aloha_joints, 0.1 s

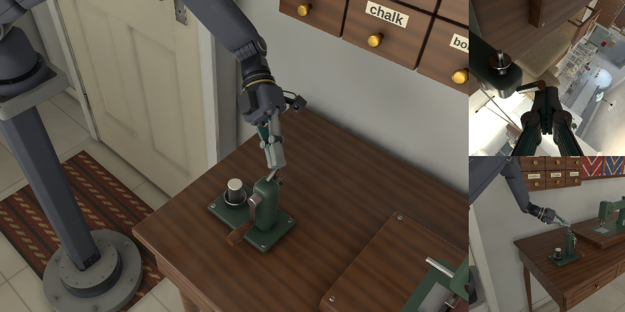R joints -39 57 3 86 93 -64 18, 644 204 180, 74 -52 -42, 59 22 78, 0. Camera 963 -239 767, -47 50 -73, 73 68 -1
[-0.684, 0.996, 0.060, 1.501, 1.629, -1.123, 0.307, 0.00]

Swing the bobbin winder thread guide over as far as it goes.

[-0.681, 0.973, 0.060, 1.521, 1.629, -1.121, 0.304, 0.00]
